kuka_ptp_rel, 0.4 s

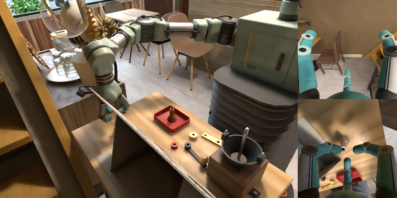R joints 99 31 -100 66 -115 107 -32, 614 -242 76, 0 0 -100, -84 -54 0, 28, tips 0 -22 133, 19 11 133, -19 11 132. L joints -17 71 72 135 -140 82 -55, 399 509 381, 99 14 -7, 15 -89 43, 142, tips 0 82 147, 71 -41 147, -71 -41 147. Torso joints 243. Base. Camera 802 324 540, -43 -70 -57, -82 56 -7

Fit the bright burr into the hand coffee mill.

R: PTP_REL {A1 -2.65, A2 -0.89, A3 0.65, A4 0.74, A5 -0.57, A6 -2.41, A7 2.91}
R: GRIP(28.9)
